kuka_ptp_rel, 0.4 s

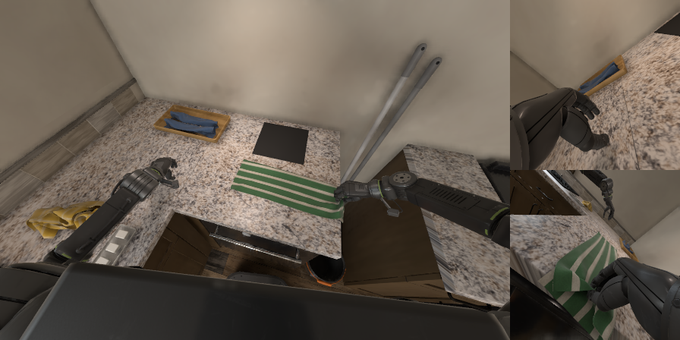R joints 60 66 -97 82 144 -45 -102, 446 -295 935, 4 19 -98, 19 96 19, 0, tips 13 37 102, 17 49 105, 3 49 104, -11 45 103, -23 46 92. L joints -13 49 -3 119 10 -52 47, 473 361 998, 28 6 -96, -94 -20 -29, 34, tips 12 -16 104, 18 -63 105, 3 -63 105, -11 -63 102, -23 -65 92. Torso joints 883. Base. Head 6 54. Camera 125 7 1543, 58 6 -81, 10 -100 0

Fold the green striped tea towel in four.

R: PTP_REL {A1 -0.24, A2 0.08, A3 0.14, A4 -0.13, A5 0.10, A6 -0.11, A7 -0.27}
L: GRIP(34.5)
